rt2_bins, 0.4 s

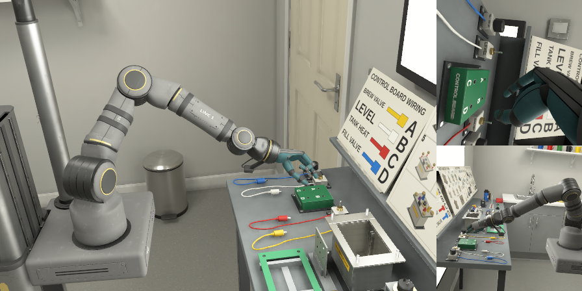R 618 87 83, 55 -53 -64, 78 61 17, 17, tips 12 18 104, 14 59 108, 5 37 62. Base. Camera 355 -951 718, 2 90 -45, 100 -5 -6

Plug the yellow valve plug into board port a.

0 102 105 131 202 117 56 200 129 130 128 128 127 128 128 128 129 128 128 128
